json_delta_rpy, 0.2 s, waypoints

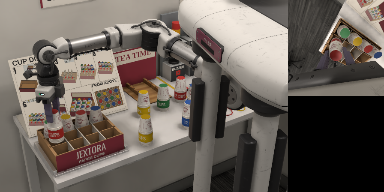R 485 542 170, 0 1 -100, 88 -47 0, 42. Base. Camera -751 534 869, 86 -21 -47, -25 -97 -1

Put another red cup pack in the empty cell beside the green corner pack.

{"arm": {"position": {"x": 0.0, "y": 0.0, "z": -24.0}, "rotation": {"roll": 0.1, "pitch": 0.0, "yaw": 0.0}, "grip": 0.35}, "base": {"forward": 0.1, "left": 0.0, "turn_left": 0.0}}
